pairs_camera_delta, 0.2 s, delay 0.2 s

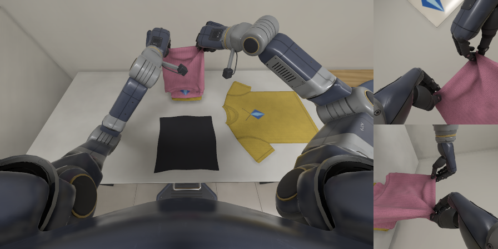R 75 -314 511, 0 -31 95, -94 -32 -11, 0, tips 19 45 124, 20 62 126, 5 56 127, -12 50 122, -28 52 109. L -82 -314 511, 0 -31 95, -17 94 31, 0, tips 14 -35 124, 22 -50 126, 2 -50 126, -13 -47 122, -28 -49 109. Base. Head 0 60. Camera 1409, 0 -50 -87

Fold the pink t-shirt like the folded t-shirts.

R: position x=+0 y=-2 z=+1 rotation rx=+0.2 ry=+0.3 rz=-0.4 thumb thumb_x=+1 thumb_y=+34 thumb_z=-19 index index_x=+0 index_y=-21 index_z=-8 middle middle_x=+0 middle_y=-16 middle_z=-8 ring ring_x=+0 ring_y=+0 ring_z=+0 little little_x=+0 little_y=+0 little_z=+0 | L: position x=+0 y=-2 z=+1 grip=-1 thumb thumb_x=+6 thumb_y=-35 thumb_z=-17 index index_x=-4 index_y=+21 index_z=-11 middle middle_x=+4 middle_y=+12 middle_z=-7 little little_x=+0 little_y=+0 little_z=+0 | base forward=+0 left=+0 turn_left=+0.0 | head pan=+0.1 tilt=-0.1
